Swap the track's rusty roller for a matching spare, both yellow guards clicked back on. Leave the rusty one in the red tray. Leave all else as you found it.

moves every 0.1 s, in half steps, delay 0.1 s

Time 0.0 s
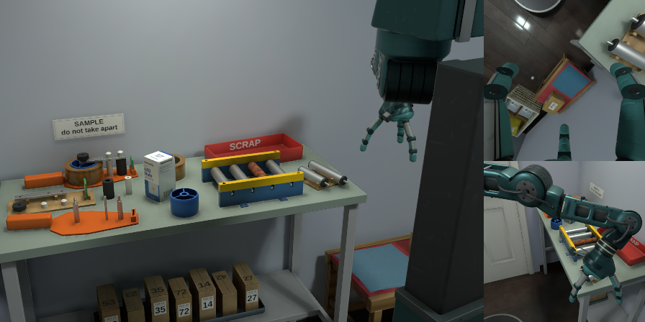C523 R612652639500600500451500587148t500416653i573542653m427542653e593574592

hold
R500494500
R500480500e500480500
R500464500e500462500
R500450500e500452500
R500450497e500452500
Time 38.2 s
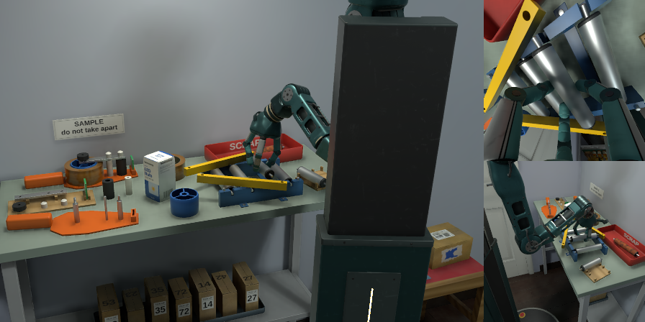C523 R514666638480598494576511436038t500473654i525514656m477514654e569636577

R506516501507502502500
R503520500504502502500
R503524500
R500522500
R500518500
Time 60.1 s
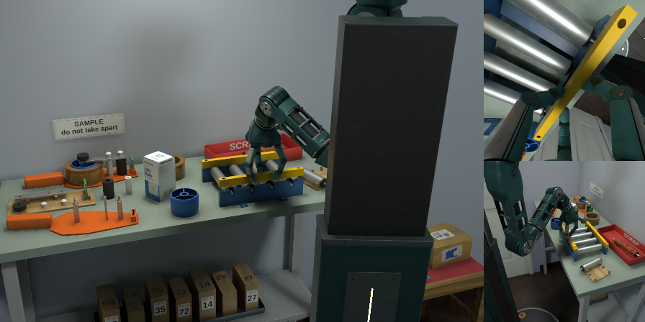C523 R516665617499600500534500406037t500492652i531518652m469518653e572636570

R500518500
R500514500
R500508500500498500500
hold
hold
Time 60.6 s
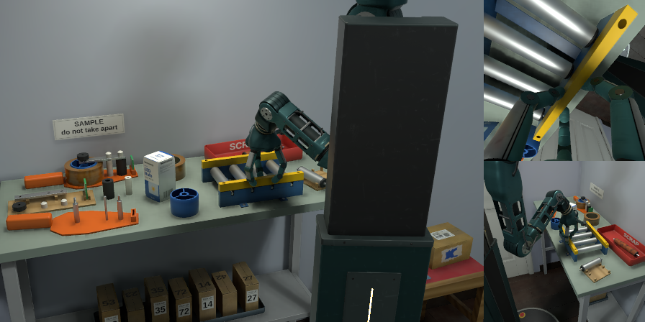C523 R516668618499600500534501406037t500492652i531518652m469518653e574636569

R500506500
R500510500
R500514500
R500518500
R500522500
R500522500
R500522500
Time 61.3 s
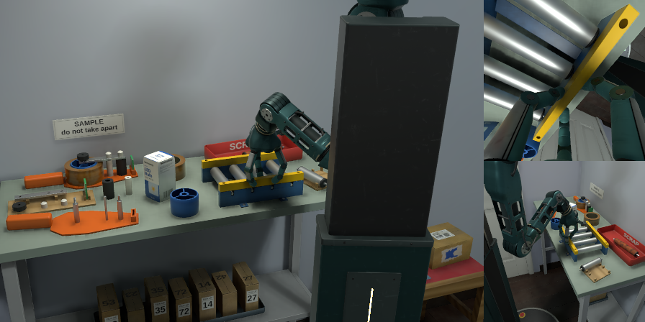C523 R516668618499600501535501406036t500493652i531518652m469518652e574636569

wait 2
R500516500i498499502m502499501
R500512500i497498502m503498501
R500506500i496497503m504498502
R500500500i494496502m506497501
R500496500i492496501m507496500
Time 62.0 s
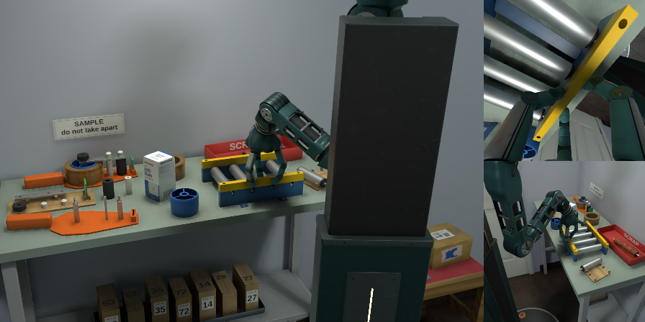C523 R516668618499600500535501406037t500493652i532518653m468518653e574636569

R500496500i491495498m508495498
R500496500
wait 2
Rt500512494i499500499m501500499
Rt500501500i500500501m500500501
Rt500499500i501500500m499500500
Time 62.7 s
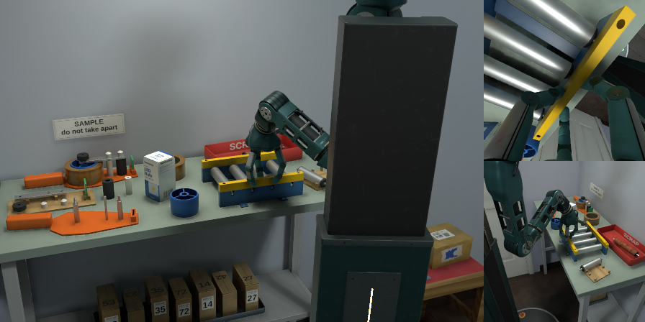C523 R516667617500600500535500406038t500492653i532518654m468518654e574636569

Rt500499499i501501500m499501500
Rt500499499i502501500m498501500
R500498503t500498499i503502500m497502500
R500490503t500487499i506504499m493504499
R501478502t500477499i510506497m488507497
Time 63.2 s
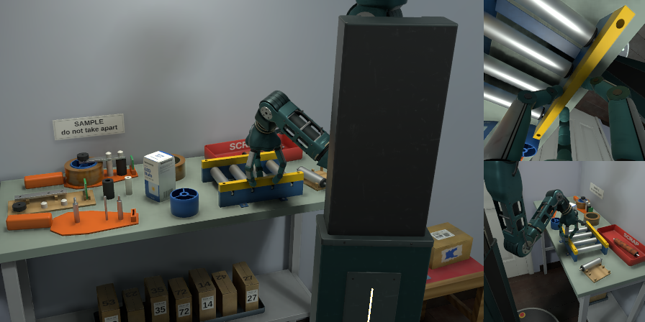C523 R516667617499600500535500406042t500488653i533519655m467519655e574636569

R503462498t500474500i514508497m484509497
R508452494t500476500i514508498m486508499
R512444489t500481500i512507499m489507500
R516444485i505503500m495503500
R515454486i500500501m499500500
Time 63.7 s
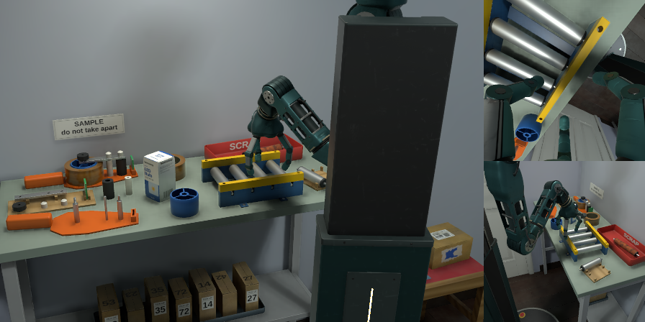C523 R518655616499600500535501406094t500453652i551529652m448530653e571636571

R510470490i497498500m502499500
R506486495i496498500m504498500
R503496498i496498500m504497500
Ri496498500m505497500
Ri496497500m504497500
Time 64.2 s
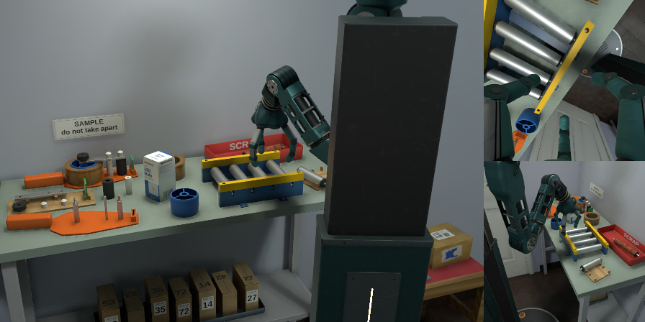C523 R520650614499600500535500406092t500450652i548528652m450529652e569636572

Rm504497500
hold
hold
hold
hold
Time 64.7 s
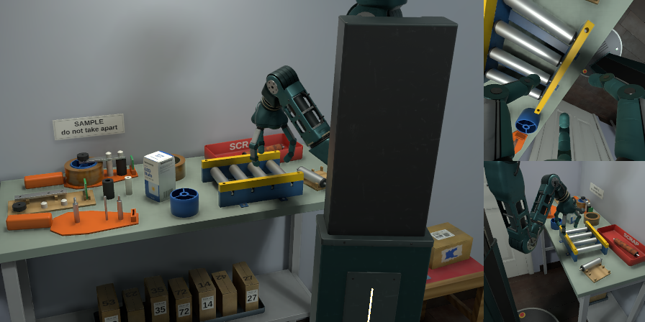C523 R520650614499600500535500406085t500449652i544525652m455526652e568636572

hold
hold
hold
hold
hold
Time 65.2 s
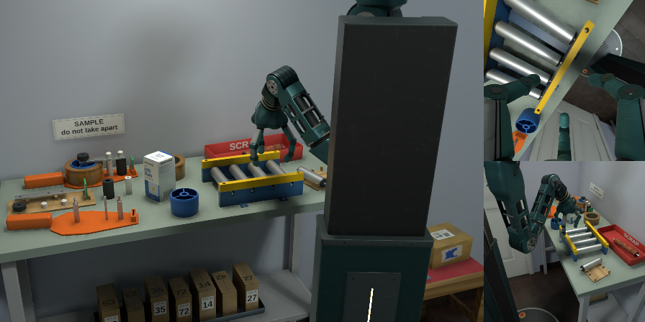C523 R520650614499600500535500406085t500449652i544525652m456526652e568636572

done
